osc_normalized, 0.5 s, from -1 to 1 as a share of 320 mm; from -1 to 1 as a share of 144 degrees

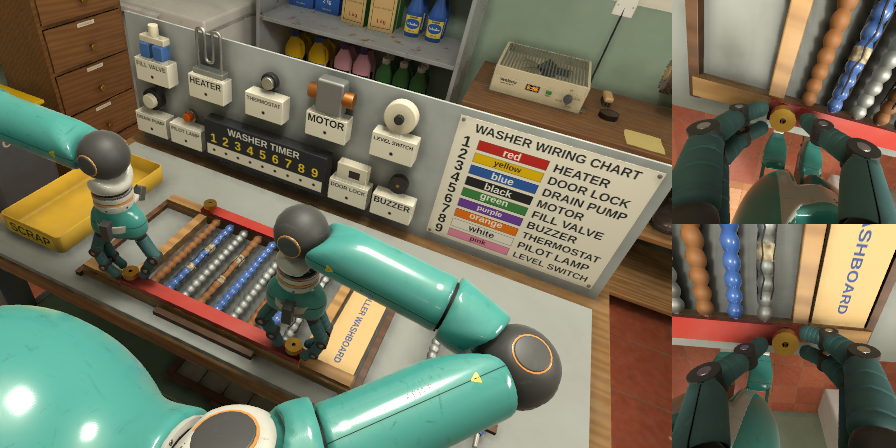R 352 -168 70, 0 0 -100, 15 -99 1, 32, tips 0 -25 146, 12 24 147, -12 24 146. L 353 155 71, 0 0 -100, 23 -97 0, 31, tips 0 25 145, 12 -24 146, -12 -24 146. Base. Camera -75 -358 710, 73 25 -64, 41 -91 11

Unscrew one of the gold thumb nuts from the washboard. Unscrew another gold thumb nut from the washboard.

[0.005, -0.004, -0.001, 0.000, -0.003, -0.443, 0.49, 0.000, 0.000, 0.000, 0.000, 0.000, 0.000, 0.000, 0.000, 0.000, -0.004, 0.002, 0.001, 0.002, -0.003, -0.445, 0.50, 0.000, 0.000, 0.000, 0.000, 0.000, 0.000, 0.000, 0.000, 0.000, 0.000, 0.000, 0.000]
